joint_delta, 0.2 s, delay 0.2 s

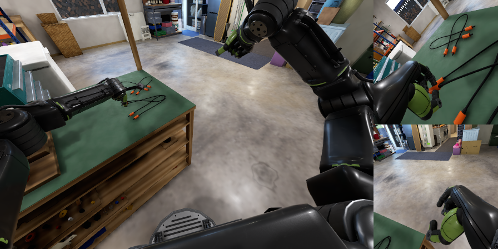R joints 92 51 -57 109 51 -96 114, 569 -249 328, 57 40 -71, 57 -82 0, 19, tips 17 23 106, 17 71 108, 6 44 74, -10 40 66, -22 39 60. L joints 90 23 -103 60 49 -57 69, 721 206 47, 16 12 -98, -95 -25 -19, 0, tips 16 -36 105, 19 -57 108, 6 -44 65, -10 -40 58, -21 -41 53. Torso joints 374. Base. Camera 101 -17 491, 65 -14 -74, -21 -98 0

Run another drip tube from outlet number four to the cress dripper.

R500500500499500500500501t500499501i500500500m500500500r500500500l500500500 L532524456633281456709501t504486493i502514491m500499498r500499498l500499499 B500500500
